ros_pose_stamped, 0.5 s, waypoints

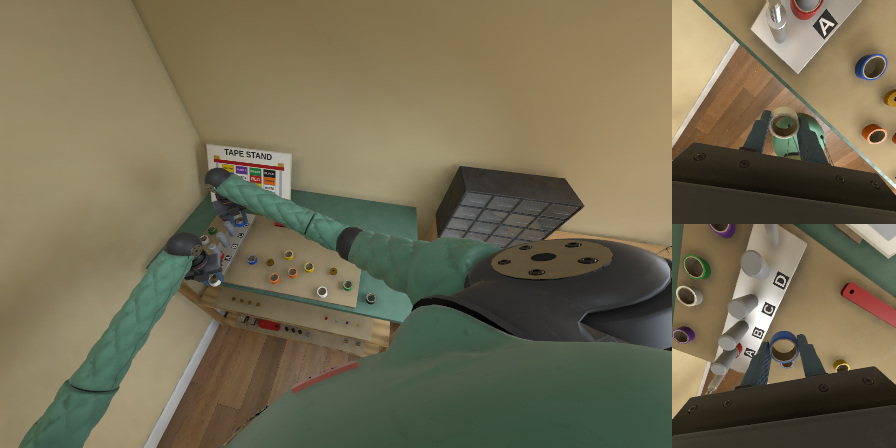R 841 5 964, -1 -1 -100, 0 -100 1, 37. L 662 158 913, 1 0 -100, -21 -98 0, 37. Base. Camera 133 -36 1658, 56 -32 -77, -50 -87 1
right_pose: {position: {x: 0.8413, y: 0.0047, z: 0.9639}, orientation: {x: 1.000, y: 0.000, z: -0.004, w: 0.004}}
right_gripper: {position: 0.0367}
left_pose: {position: {x: 0.6621, y: 0.1582, z: 0.9129}, orientation: {x: -0.995, y: 0.103, z: -0.003, w: 0.000}}
left_gripper: {position: 0.0367}
base: {forward: 0.0000, left: 0.0000, turn_left: 0.000}

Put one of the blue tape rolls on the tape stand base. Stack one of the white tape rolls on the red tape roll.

right_pose: {position: {x: 0.8949, y: 0.0581, z: 0.9779}, orientation: {x: 1.000, y: 0.000, z: -0.001, w: 0.003}}
right_gripper: {position: 0.0288}
left_pose: {position: {x: 0.6620, y: 0.1579, z: 0.9130}, orientation: {x: -0.995, y: 0.103, z: -0.003, w: 0.001}}
left_gripper: {position: 0.0288}
